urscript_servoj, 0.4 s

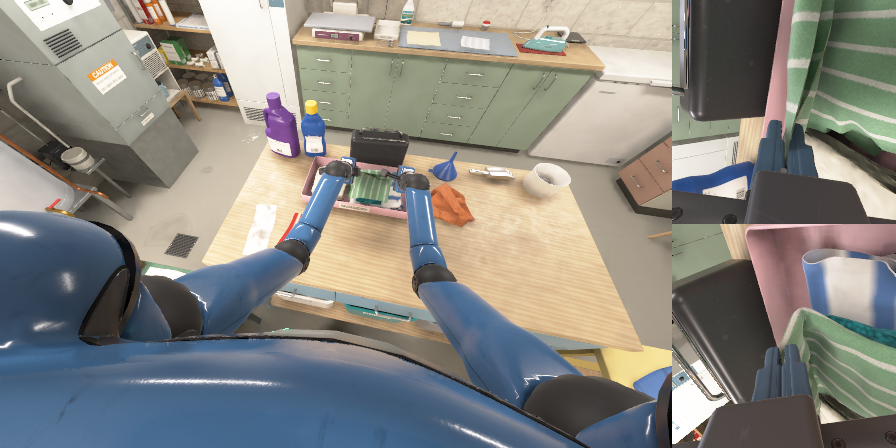R joints -9 33 63 8 -44 90, 789 -87 119, 76 21 -62, -64 1 -77, 4. L joints -10 31 67 4 -47 -87, 781 86 128, 76 -17 -63, -64 1 -77, 6. Torso joints 785. Base. Camera 98 14 797, 52 11 -85, 21 -98 0
servoj([-0.1494, 0.5695, 1.0976, 0.1424, -0.7725, 1.5757]) # right
rq_move(244) # right
servoj([-0.1684, 0.5478, 1.1695, 0.0613, -0.8290, -1.5112]) # left
rq_move(238) # left
set_torso([0.785])
set_base([0.000, 0.000, 0.0000])

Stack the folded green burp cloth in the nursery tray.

servoj([-0.1558, 0.4991, 1.1839, 0.1364, -0.8086, 1.5927]) # right
rq_move(238) # right
servoj([-0.1760, 0.4682, 1.2599, 0.0501, -0.8626, -1.4983]) # left
rq_move(239) # left
set_base([0.000, 0.000, 0.0001])
